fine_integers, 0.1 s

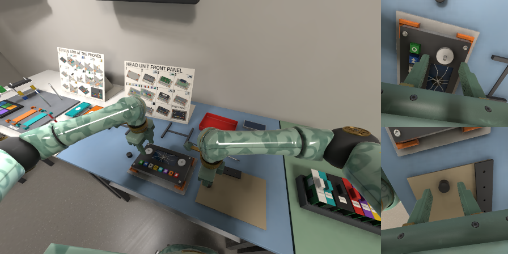R 366 -34 68, 0 0 -100, 97 -25 0, 44. L 468 229 83, 0 0 -100, 97 -25 0, 52. Base. Camera 141 7 568, 69 7 -72, 10 -100 0
36627,-3364,6803,24847,19216,-10,4400,46806,22859,8330,24775,19232,12,5228,0,0,0

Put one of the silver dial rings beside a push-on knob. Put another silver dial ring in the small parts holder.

38915,485,8159,24891,19239,-142,4900,46843,22964,8279,24800,19241,9,5228,7,12,0
